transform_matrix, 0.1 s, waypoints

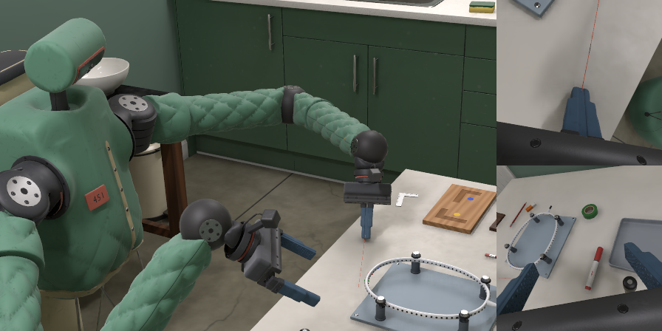R 764 -295 229, 73 39 -57, 37 -92 -15, 110. L 721 225 18, 11 -54 -84, -98 -20 0, 0. Camera 1176 -1424 1005, -38 82 -42, 92 39 -6
right matrix: 0.578 0.370 0.727 0.764 0.098 -0.916 0.388 -0.295 0.810 -0.153 -0.566 0.229; gripper: 0.110
left matrix: 0.172 -0.979 0.112 0.721 -0.818 -0.205 -0.537 0.225 0.549 0.001 -0.836 0.018; gripper: 0.000

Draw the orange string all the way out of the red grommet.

right matrix: 0.578 0.370 0.728 0.764 0.098 -0.916 0.388 -0.296 0.810 -0.153 -0.566 0.229
left matrix: 0.175 -0.979 0.107 0.721 -0.820 -0.205 -0.534 0.225 0.545 0.006 -0.839 0.018; gripper: 0.028
